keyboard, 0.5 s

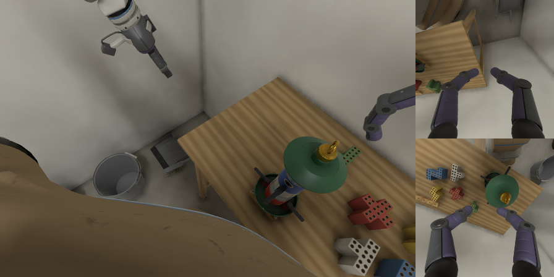R 246 212 115, 0 100 1, -88 0 48, 46, tips 0 -32 146, 0 31 147. L -114 360 425, 30 94 16, -45 0 89, 21, tips 0 19 146, 0 -19 146. Base. Head 23 60. Camera 592, 0 87 50, 100 0 0

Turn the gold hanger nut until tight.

R> d58 r6 s25 x1 L> d1
